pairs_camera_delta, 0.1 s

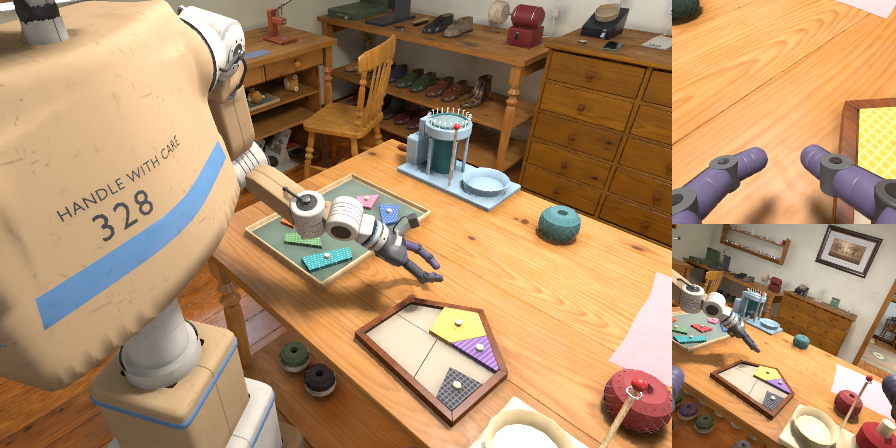R -25 230 346, 42 -48 77, 87 -3 -50, 126, tips 0 -74 146, 0 74 147. L 210 99 977, 82 46 33, 0 58 -82, 21, tips 0 19 146, 0 -19 147. Base. Camera 724, -3 -81 -59

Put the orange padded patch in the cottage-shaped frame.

R: position x=+0 y=+0 z=+0 rotation rx=-0.1 ry=+0.1 rz=+0.0 | L: position x=-16 y=-26 z=+37 rotation rx=+0.3 ry=-8.3 rz=-6.1 grip=-1 thumb thumb_x=+0 thumb_y=+0 thumb_z=+0 index index_x=+0 index_y=+0 index_z=+0 | base forward=+0 left=+0 turn_left=+0.0
